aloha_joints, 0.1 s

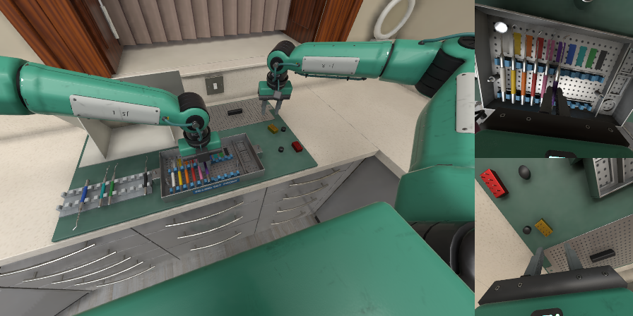R joints 109 52 -113 97 -86 77 -121, 635 -331 92, 12 -3 -99, 27 96 0, 42. L joints 111 12 -113 108 -75 66 89, 472 -31 57, 0 -1 -100, 0 -100 1, 8. Torso joints 616. Base. Camera 128 -26 501, 60 -20 -77, -31 -95 0
[1.934, 0.204, -1.978, 1.885, -1.313, 1.155, 1.551, 0.07, 1.906, 0.904, -1.971, 1.692, -1.493, 1.349, -2.119, 0.38, 0.616, 0.000, 0.000, 0.000]

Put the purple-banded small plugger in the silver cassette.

[1.928, 0.200, -1.985, 1.886, -1.322, 1.151, 1.556, 0.00, 1.906, 0.904, -1.971, 1.692, -1.493, 1.349, -2.119, 0.38, 0.616, 0.000, 0.000, 0.000]
